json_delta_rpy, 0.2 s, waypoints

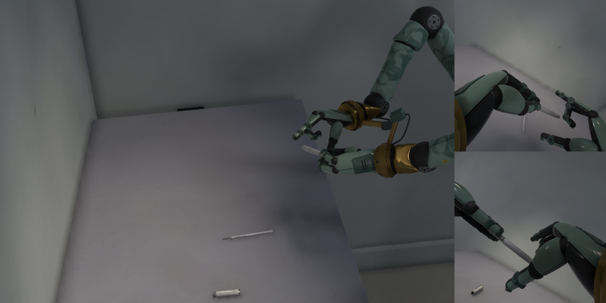R 493 -22 233, 59 59 -56, 66 5 75, 56, tips 13 -9 104, 13 84 105, 5 36 63. L 471 38 250, 41 -88 -24, -89 -45 10, 0, tips 13 -35 105, 18 -42 105, 3 -47 106. Camera 686 1321 1022, -1 -87 -50, -100 6 -8

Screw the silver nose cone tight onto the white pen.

{"right": {"position": {"x": 4.6, "y": 9.8, "z": -6.0}, "rotation": {"roll": -7.0, "pitch": -0.8, "yaw": -8.2}, "grip": 0.35, "thumb": {"thumb_x": 0.7, "thumb_y": 20.6, "thumb_z": -13.0}, "index": {"index_x": 1.1, "index_y": -20.3, "index_z": -13.4}, "middle": {"middle_x": 0.3, "middle_y": 0.5, "middle_z": 0.3}}, "left": {"position": {"x": 0.1, "y": 2.0, "z": 0.0}, "rotation": {"roll": -0.1, "pitch": 0.0, "yaw": 0.0}, "thumb": {"thumb_x": -2.7, "thumb_y": -7.9, "thumb_z": -2.2}, "index": {"index_x": -0.5, "index_y": 0.1, "index_z": -1.2}, "middle": {"middle_x": 1.5, "middle_y": 7.7, "middle_z": -2.7}}}
